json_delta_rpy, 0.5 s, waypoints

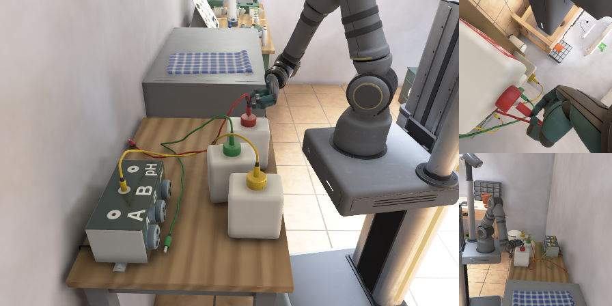R 347 -85 187, 95 26 -18, -26 96 3, 0, tips 12 31 91, 16 44 92, 5 38 53. Base. Camera 522 714 591, -13 -81 -57, -99 15 1

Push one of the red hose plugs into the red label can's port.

{"arm": {"position": {"x": 0.7, "y": -0.9, "z": -11.6}, "rotation": {"roll": 0.2, "pitch": -0.1, "yaw": 0.0}, "thumb": {"thumb_x": 4.2, "thumb_y": 12.3, "thumb_z": -7.0}, "index": {"index_x": 2.8, "index_y": -12.2, "index_z": -8.2}, "middle": {"middle_x": 0.0, "middle_y": 0.1, "middle_z": 0.0}}}
